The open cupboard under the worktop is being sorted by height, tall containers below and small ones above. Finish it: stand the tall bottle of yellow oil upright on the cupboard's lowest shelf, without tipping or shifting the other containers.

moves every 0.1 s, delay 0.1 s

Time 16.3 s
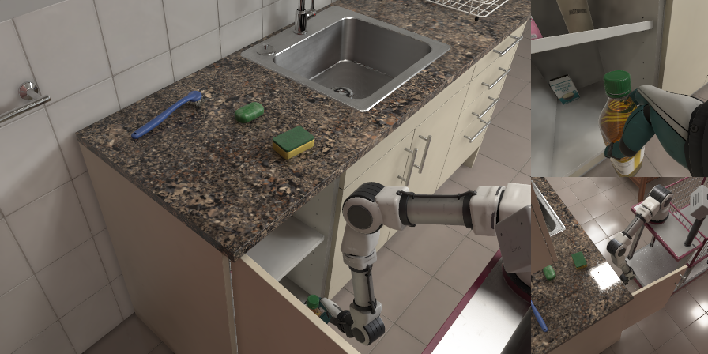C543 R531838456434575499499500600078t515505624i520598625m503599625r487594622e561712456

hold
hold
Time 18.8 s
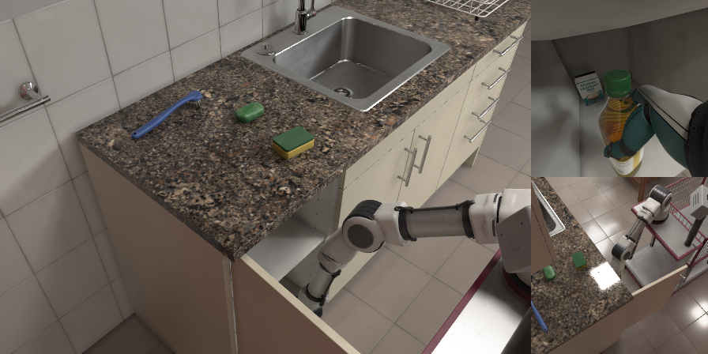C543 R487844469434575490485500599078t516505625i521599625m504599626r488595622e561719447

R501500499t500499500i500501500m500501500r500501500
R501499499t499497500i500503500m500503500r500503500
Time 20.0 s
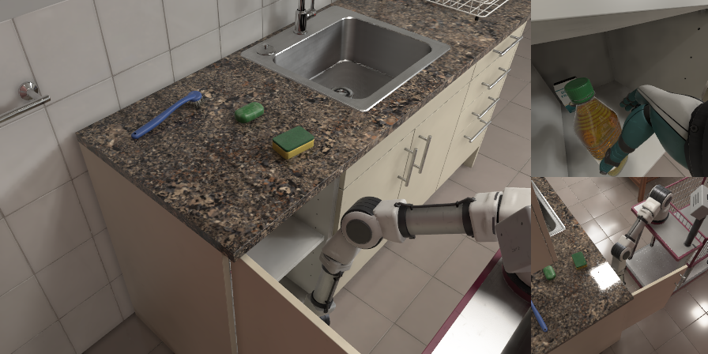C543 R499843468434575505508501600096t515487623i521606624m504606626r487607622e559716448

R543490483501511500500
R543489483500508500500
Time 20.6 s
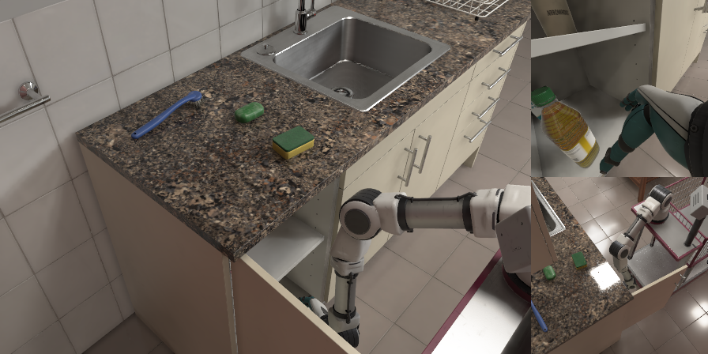C543 R523838459436575518526500596096t516487623i521606624m504606626r487607622e559712451

hold
R502498499
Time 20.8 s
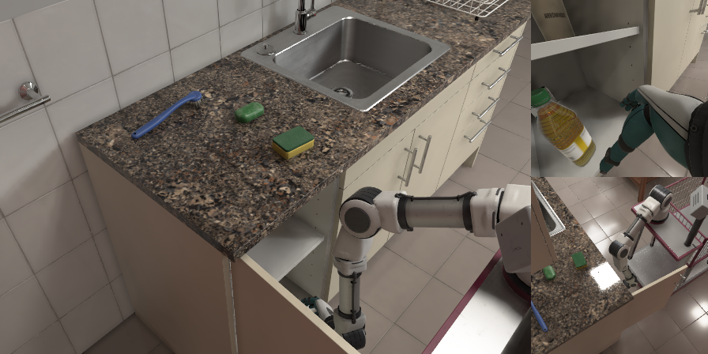C543 R527837458436575518526500596096t516487623i521606624m504606626r487607622e559711452

hold
hold
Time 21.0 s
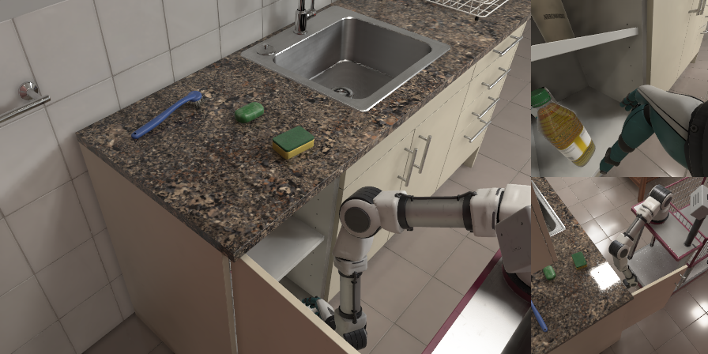C543 R527837458436575518526500596096t516487623i521606624m504606626r487607622e559711452

hold
hold
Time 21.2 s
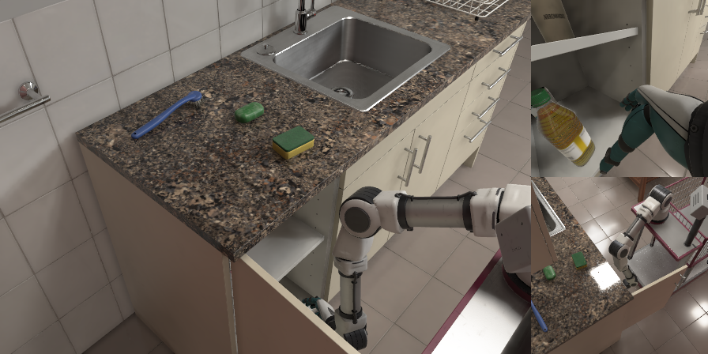C543 R527837458436575518526500596096t516487623i521606624m504606626r487607622e559711452

R500499500
hold
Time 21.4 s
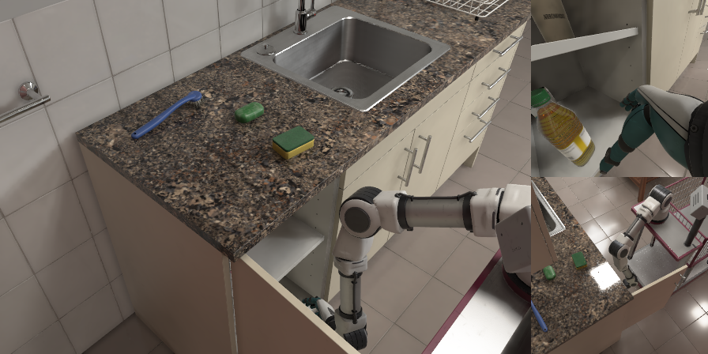C543 R527837458436575518526500596096t516487623i521606624m504606626r487607622e559711452

hold
hold
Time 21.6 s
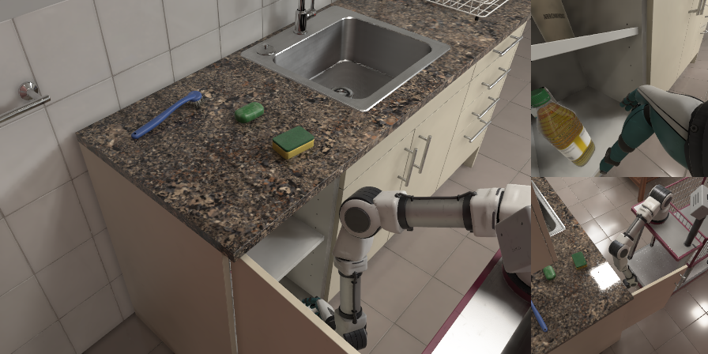C543 R527837458436575518526500596096t516487623i521606624m504606626r487607622e559711452

hold
hold
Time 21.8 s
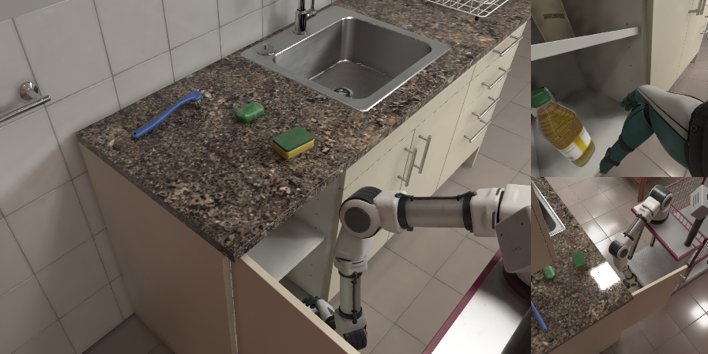C543 R527837458436575518526500596096t516487623i521606624m504606626r487607622e559711452

done
